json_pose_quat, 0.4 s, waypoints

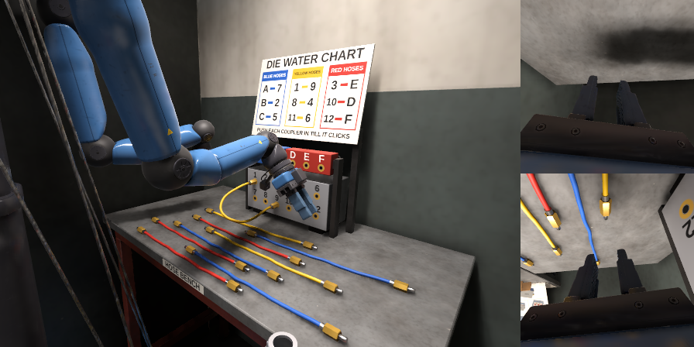R 536 -244 112, 21 -58 -78, 93 36 -1, 30. L 461 261 121, 15 52 -84, -97 26 -1, 30. Base. Camera -17 -731 384, 60 76 -22, 79 -62 1
{"right": {"position": [0.536, -0.244, 0.112], "rotation": [0.268, 0.535, 0.778, -0.189], "gripper": 0.030}, "left": {"position": [0.461, 0.261, 0.121], "rotation": [0.225, -0.585, 0.761, 0.166], "gripper": 0.030}, "base": [0.000, 0.000, 0.000]}

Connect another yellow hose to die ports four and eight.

{"right": {"position": [0.543, -0.236, 0.062], "rotation": [0.260, 0.592, 0.734, -0.209]}, "left": {"position": [0.460, 0.163, 0.069], "rotation": [0.178, -0.726, 0.634, 0.202]}}
